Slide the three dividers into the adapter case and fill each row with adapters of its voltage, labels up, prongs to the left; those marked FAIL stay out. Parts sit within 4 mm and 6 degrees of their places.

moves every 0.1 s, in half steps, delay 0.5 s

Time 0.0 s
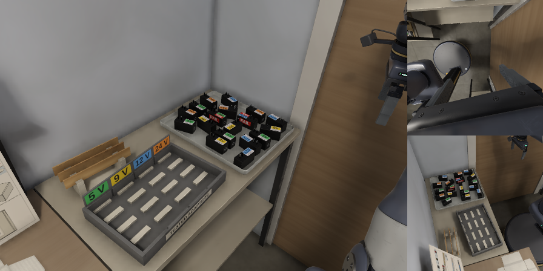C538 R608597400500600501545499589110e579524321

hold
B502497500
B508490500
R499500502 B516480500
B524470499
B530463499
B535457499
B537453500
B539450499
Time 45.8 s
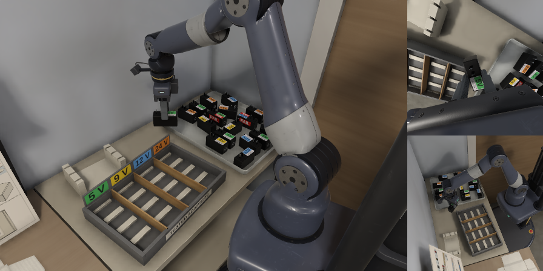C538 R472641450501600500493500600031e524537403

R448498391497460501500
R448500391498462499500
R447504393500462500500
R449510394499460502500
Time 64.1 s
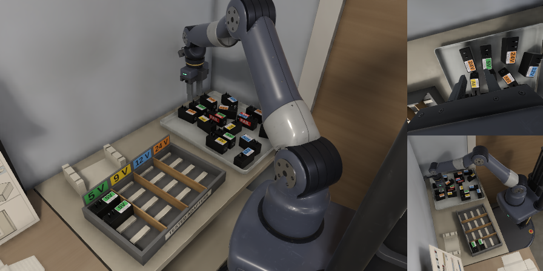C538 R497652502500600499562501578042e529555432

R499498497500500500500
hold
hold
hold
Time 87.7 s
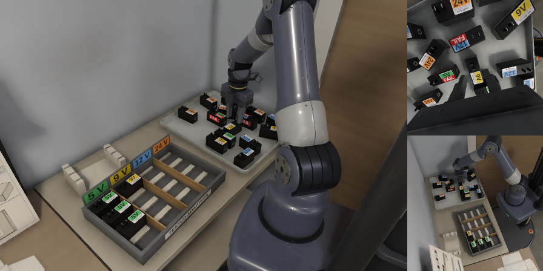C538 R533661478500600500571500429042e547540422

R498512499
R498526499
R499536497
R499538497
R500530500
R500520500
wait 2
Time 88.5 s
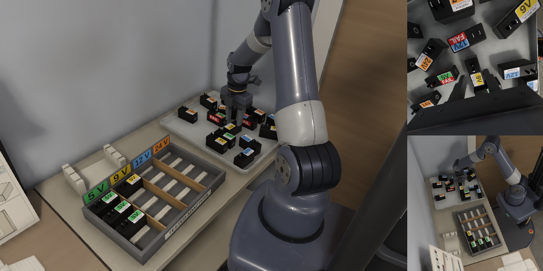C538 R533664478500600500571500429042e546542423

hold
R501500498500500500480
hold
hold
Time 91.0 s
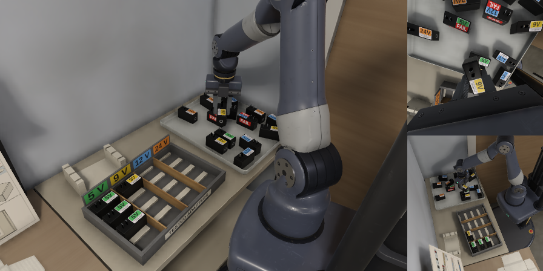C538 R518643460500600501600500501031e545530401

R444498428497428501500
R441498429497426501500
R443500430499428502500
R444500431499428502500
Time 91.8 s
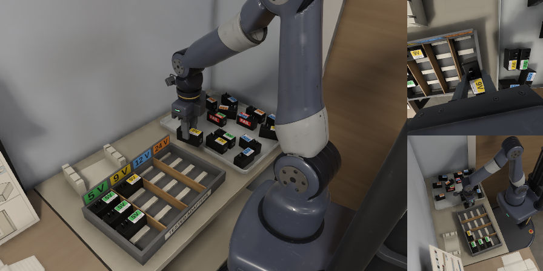C538 R492643429501600500544500590031e538527388

R444506431498428499500
R447512435500430500500
R454526442499434502500
R462536455497442501500
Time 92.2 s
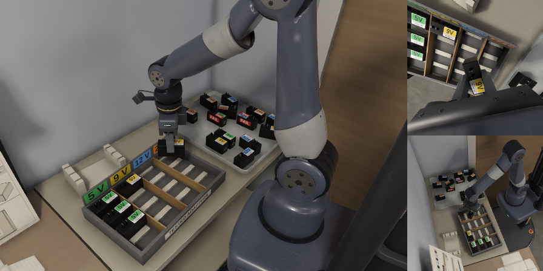C538 R480643414500600501491499600031e534527383

R478542474497464501500
R492540490499484502500
R501524498
R502506501500498500500
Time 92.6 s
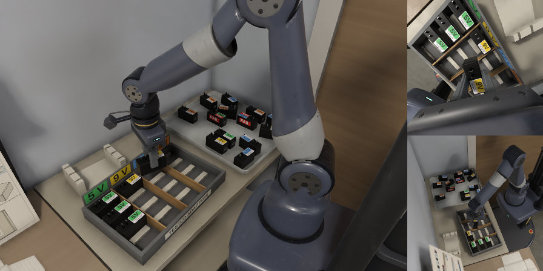C538 R468645399501600501441500581031e527529380

hold
hold
hold
hold
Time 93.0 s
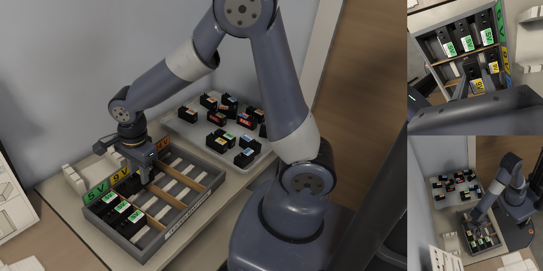C538 R462653393500600500420500560031e518533379

R503498502
hold
hold
hold
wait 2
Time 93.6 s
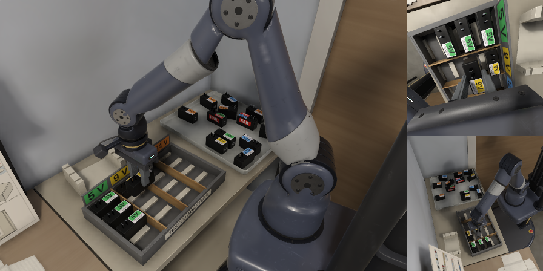C538 R462654393500600500419500559031e517533379

hold
R499512502
R497528501
R497540501
R500542500
R502542501
R503540499
R503530499
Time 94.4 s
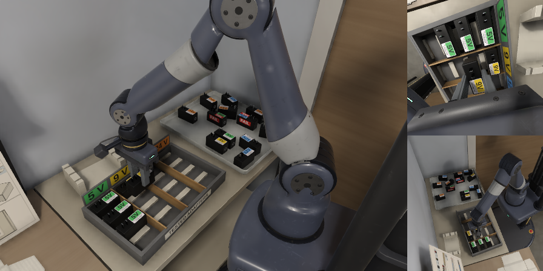C538 R462655393500600500420500559031e517534380

R502520501
R502510501
hold
hold
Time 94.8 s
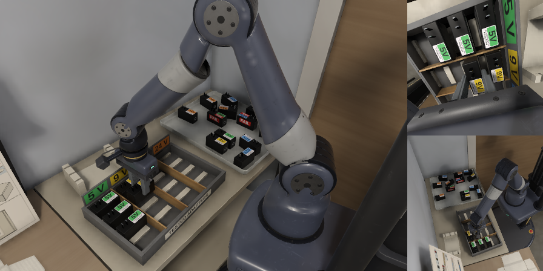C538 R462665393500600500420500559031e510538381

R502498501
hold
hold
hold
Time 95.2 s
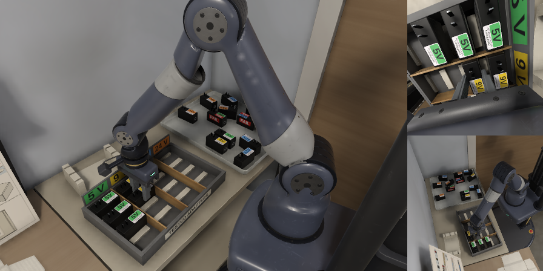C538 R462669393500600500420500559031e507540382

R500500500500500500510
R500500500500500500507
R503498499
hold
R502492501
R502474501
R505452503500502500500
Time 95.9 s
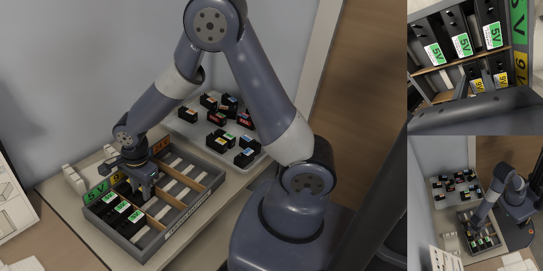C538 R462669393500600500420500559036e507540382

R517426511500510500500
R536420525500518500500
R566436549500524500500
R586460567500528500504
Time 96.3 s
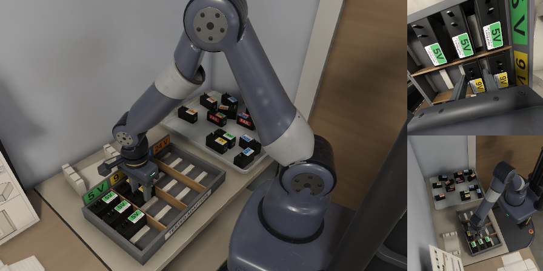C538 R462669393501600500420501559038e507540382

R597480574500532500500
R601492576500532500500
R601500576501532498500
R598502577501530498500
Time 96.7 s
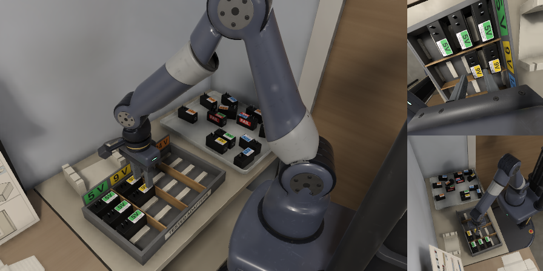C538 R465655396500600500424500565038e519533381

R600500578501530498500
R601500576501532498500
R601500579501532498500
R601502579501532498500
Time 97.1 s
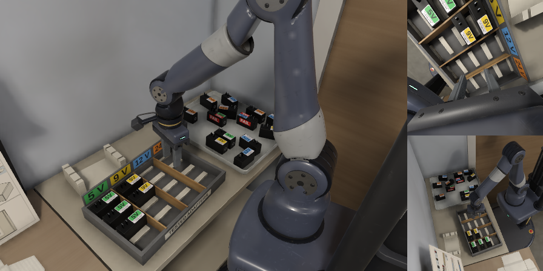C538 R485650411500600499441500580042e534527384

R598502577501530498500
R601502576501532498500
R602500577501532498500
R601500579501530498500
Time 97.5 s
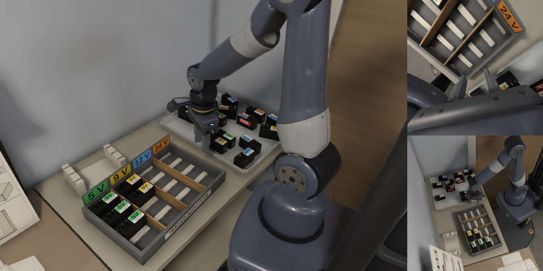C538 R506650427500600500461500592042e543526387

R600502578501530498500
R598502577501532498500
R598506577501532498500
R595516575501530498500
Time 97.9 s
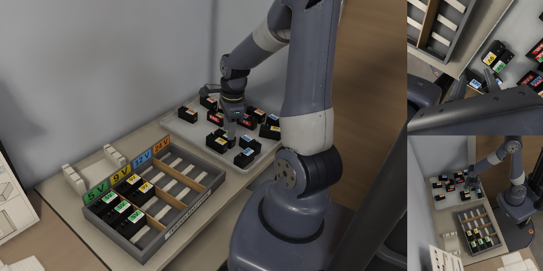C538 R528650443500600499483501599042e549526393

R582532564501528498500
R563544550501522498500
R537548528501514498500
R514540511
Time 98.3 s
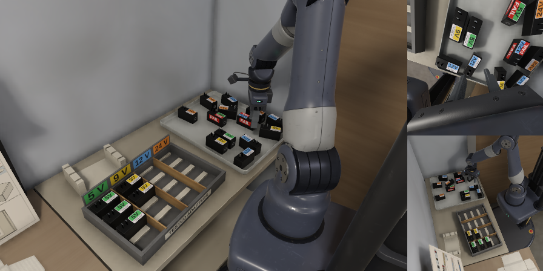C538 R549650459500600499507501600042e556529403

R502520501502502501500
hold
R498500499500500500500
hold
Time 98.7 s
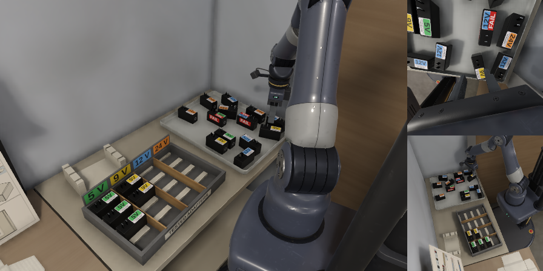C538 R567655472500600499527501596042e563535415

hold
hold
hold
hold
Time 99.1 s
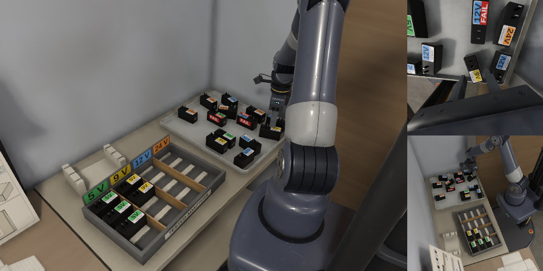C538 R568661474500600500530500595042e564538419

hold
hold
R499500497
hold
R498500499
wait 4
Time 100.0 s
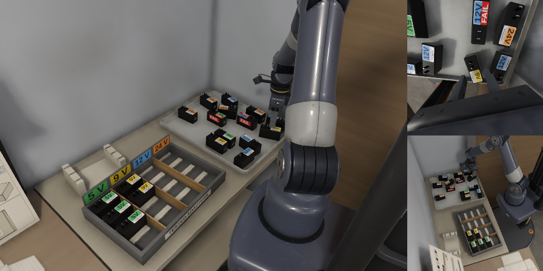C538 R568661474500600500530500595042e564538420

hold
R498510499
R497524498
R497534498
R498536499
R500530500
R500520500
hold
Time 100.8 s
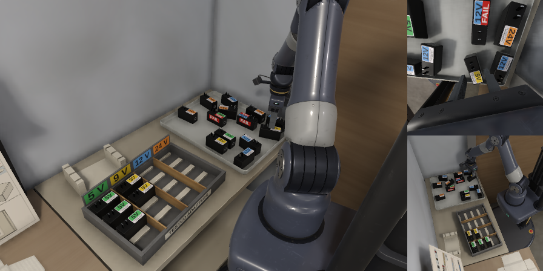C538 R568663474500600500530500595042e564538420

hold
R501498498500502500480
hold
hold
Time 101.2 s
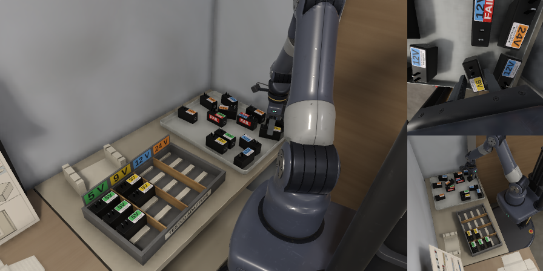C538 R568670474500600500530500595042e564542425

R498500499
hold
hold
hold
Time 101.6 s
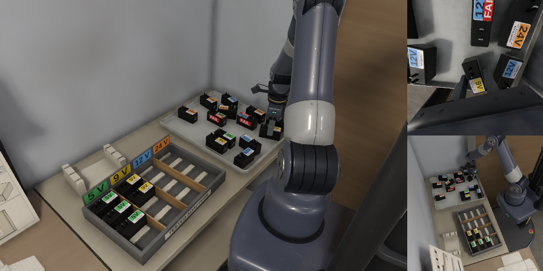C538 R568670474500600500531500595033e564542426

R501480498
R501454498
R498424496500498500500
R491406492500494500500
R469404471500482500500
R443416447500472500500
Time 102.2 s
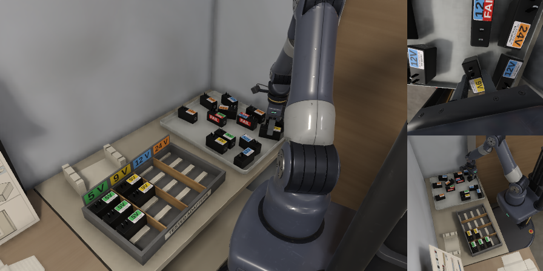C538 R568670474500600500531500595031e564542426

R425448428500468500500
R413474416500468500500
R408492413500468500500
R407498415499466502500
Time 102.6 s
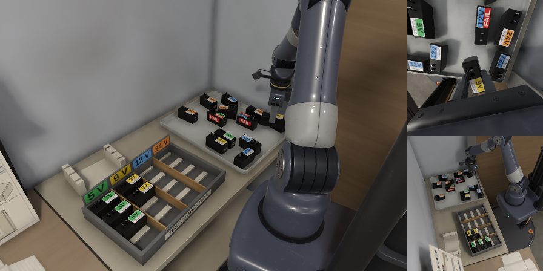C538 R566653472500600500527500596031e563535416

R407500412499466502500
R408500413499468502500
R407500412499468502500
R408502413499468502500
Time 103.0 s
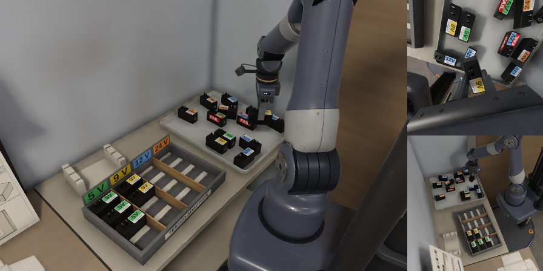C538 R549643457501600501504499600031e557527397

R405502411500466500500
R406500414499466502500
R406500414497466501500
R405500411497468501500
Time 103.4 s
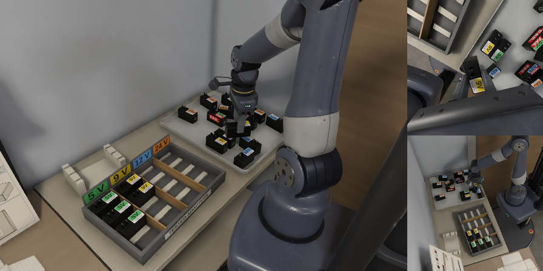C538 R530643438500600500479500598031e553524385

R407502412499468502500
R408502413499468502500
R407504415499468502500
R406510414499466502500
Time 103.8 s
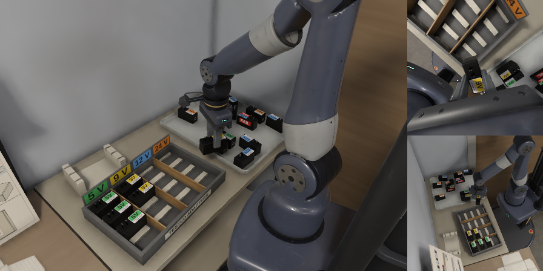C538 R510643420500600501456500590031e551523379

R415524422499468502500
R431540437497474501500
R459548464497484501500
R484544488499492502500
